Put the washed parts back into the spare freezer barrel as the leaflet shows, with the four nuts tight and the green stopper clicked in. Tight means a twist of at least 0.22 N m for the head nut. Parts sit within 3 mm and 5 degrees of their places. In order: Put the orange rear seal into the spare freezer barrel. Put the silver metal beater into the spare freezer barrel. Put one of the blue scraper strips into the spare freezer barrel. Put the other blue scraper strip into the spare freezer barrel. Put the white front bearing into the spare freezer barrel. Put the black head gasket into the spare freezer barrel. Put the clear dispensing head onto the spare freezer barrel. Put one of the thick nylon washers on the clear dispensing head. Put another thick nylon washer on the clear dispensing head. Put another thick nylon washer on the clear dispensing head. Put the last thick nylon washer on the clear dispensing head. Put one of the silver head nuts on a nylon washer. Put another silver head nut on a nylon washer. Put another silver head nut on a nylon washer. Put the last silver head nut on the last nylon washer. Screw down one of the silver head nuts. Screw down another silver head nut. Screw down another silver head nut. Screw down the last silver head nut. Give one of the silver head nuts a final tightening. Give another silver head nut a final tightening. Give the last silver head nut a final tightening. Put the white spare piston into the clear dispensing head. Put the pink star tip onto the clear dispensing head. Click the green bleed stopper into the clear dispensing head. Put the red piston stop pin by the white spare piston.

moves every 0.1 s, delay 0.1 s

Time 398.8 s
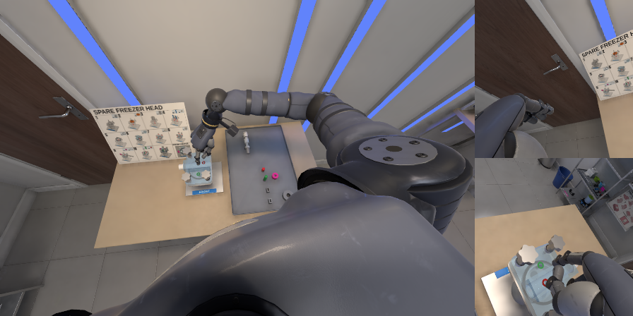C562 R473637329511599509421514441000t533578594i529610621m505540563r490538559l478538554e563584339 L359560261500600500549500413096t515512623i521394624m504394625r487393622l472396602e376569185 E471562

R501526492
R501519499
hold
hold
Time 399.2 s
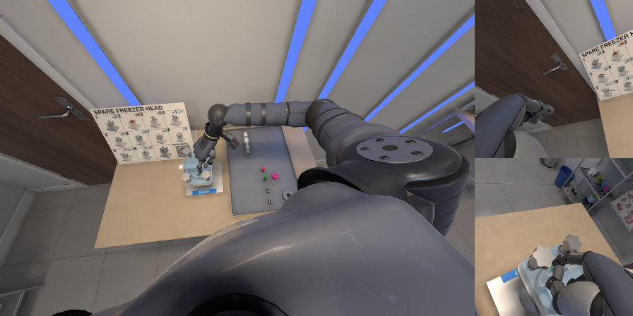C562 R473645327512599508421514441000t533578594i529610621m505540563r490538559l478538554e563587337 L359561261500600500549500413096t515512623i521394624m504394625r487393622l472396602e376569184 E471562

hold
hold
R509500501500500501500
R518500503
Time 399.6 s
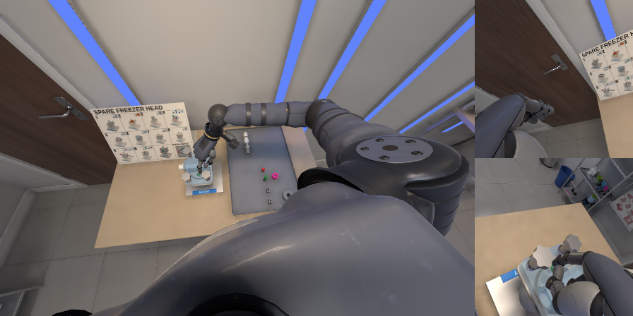C562 R476645327511599508421514441000t533578594i529610621m505540563r490538559l478538554e565587337 L359561261500600500549500413096t515512623i521394624m504394625r487393622l472396602e376569185 E471562

R521500502
R519500498
R516501492
R512501486i503499500
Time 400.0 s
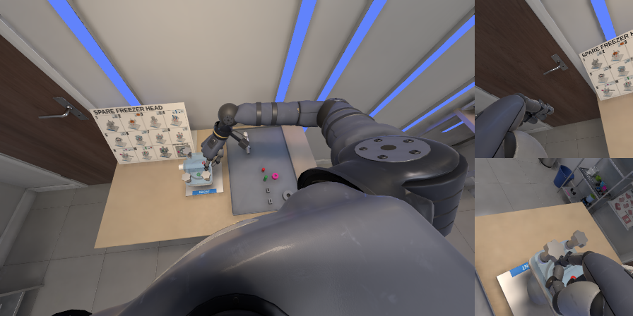C562 R482645326510599509420513442000t533578594i524607623m505540563r490538559l478538554e573585335 L359561261500600500549500413096t515512623i521394624m504394625r487393622l472396602e376569184 E471562

R507501481i506501499
R500501480i504503499
R493501481i505505498
R486501485i504508497
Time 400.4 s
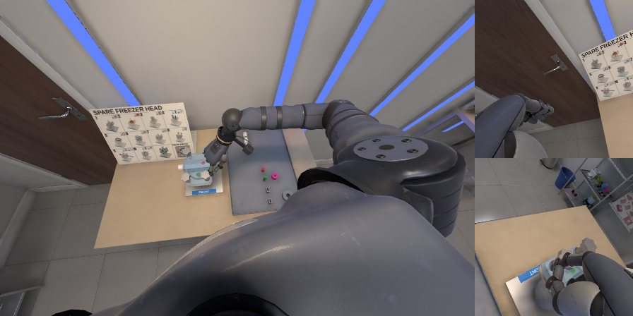C562 R483645321510599508420513441000t533578594i529602624m505540563r490538559l478538554e573586334 L359560261500600500549500413096t515512623i521394624m504394625r487393622l472396602e375569184 E471562

R481500492i502511496
R480500500i501508497
R483500508i500507497
R488500513i499503499
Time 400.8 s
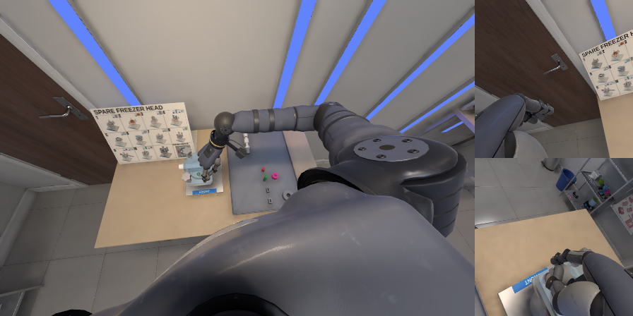C562 R476645320511599508421513440000t533578594i533613620m505540563r490538559l478538554e567589336 L359561261500600500549500413096t515512623i521394624m504394625r487393622l472396602e376569185 E471562

R495500515i498502499
R501500515i497501500
R507500514
R511500512i496497502
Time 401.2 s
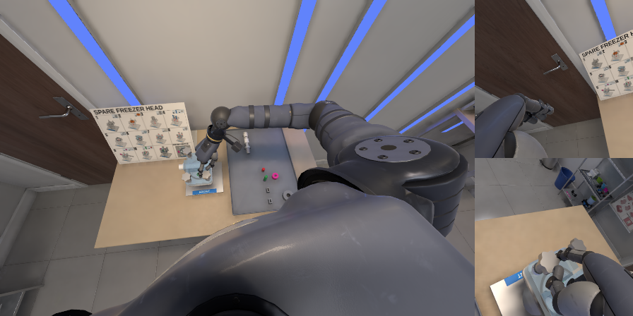C562 R476645326511599508421513441000t533578594i530619617m505540563r490538559l478538554e567588336 L359561261500600500549500413096t515512623i521394624m504394625r487393622l472396602e376569185 E471562

R515501507
R518501501i499494503
R518501493500499500500i501493503
R515501486i504492503
